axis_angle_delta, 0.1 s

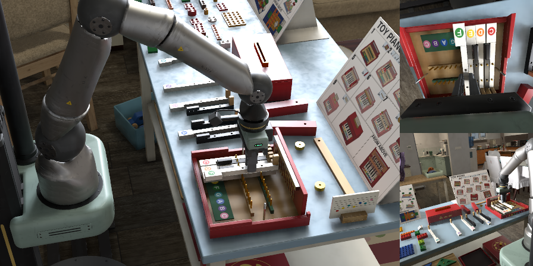R 473 -121 75, 1 0 -100, 5 100 0, 11. Base. Camera 122 -1170 1059, 17 76 -63, 98 -22 -1

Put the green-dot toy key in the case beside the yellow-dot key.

position: 0.0 0.0 -1.0; rotation: -0.35 -0.86 -0.36 0.4; gripper: 0.0
base: 0.0 0.0 0.0
